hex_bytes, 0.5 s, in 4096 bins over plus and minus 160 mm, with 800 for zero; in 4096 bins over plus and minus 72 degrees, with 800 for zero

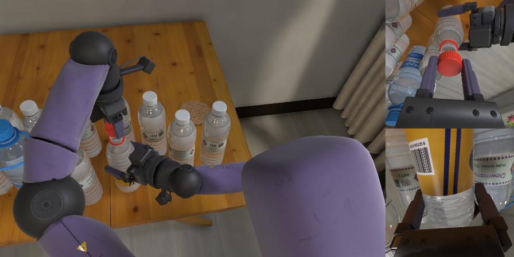R -141 598 358, -82 30 48, -50 -1 -86, 68. L -137 477 358, 0 100 0, 64 0 -77, 33. Camera 1431, 3 80 60, 100 -4 0

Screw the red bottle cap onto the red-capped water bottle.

800800800800800800370800800800800800800AA4
